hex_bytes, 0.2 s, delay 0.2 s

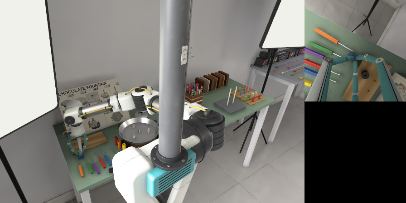R -401 889 884, -5 100 -5, -47 2 88, 9, tips 0 -11 199, 9 5 199, -10 6 200. Base. Camera 907, 0 52 85, 100 -1 0

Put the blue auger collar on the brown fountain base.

7FF7E1795800800800CA58007E280081E80F8007DC816802800800800
